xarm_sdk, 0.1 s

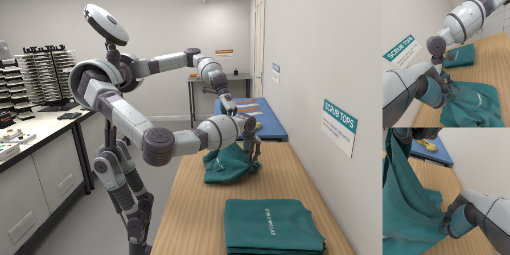R 740 -116 128, -9 -10 -99, 64 76 -14, 0, tips 22 45 153, 31 64 155, 6 61 153. L 634 -11 286, 0 -1 -100, -57 82 0, 0, tips 20 -52 152, 30 -63 155, 7 -58 152. Base. Camera 609 -1318 763, -13 93 -35, 99 11 -7
right.set_servo_cartesian([739.6, -116.2, 127.7, -171.9, -0.3, 139.9])
right.set_gripper_position(0)
right.move_thumb(22.5, 45.3, 152.9)
right.move_index(30.8, 63.6, 155.3)
right.move_middle(6.1, 61.4, 152.9)
left.set_servo_cartesian([633.7, -10.5, 286.0, -179.8, -0.2, -145.3])
left.set_gripper_position(0)
left.move_thumb(20.0, -51.6, 152.4)
left.move_index(30.3, -63.1, 155.1)
left.move_middle(7.0, -58.2, 152.4)
base.move(0.0, 0.0, 0.0)

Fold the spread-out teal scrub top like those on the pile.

right.set_servo_cartesian([741.2, -116.4, 127.3, -172.0, 0.0, 140.0])
right.move_thumb(25.5, 80.8, 137.1)
right.move_index(28.5, 36.4, 142.2)
right.move_middle(7.1, 53.1, 147.6)
left.set_servo_cartesian([633.7, -10.5, 286.9, -179.8, -0.2, -145.3])
left.move_thumb(26.3, -85.8, 136.0)
left.move_index(28.1, -36.6, 142.2)
left.move_middle(7.1, -50.9, 148.4)
base.move(-0.1, 0.0, 0.0)
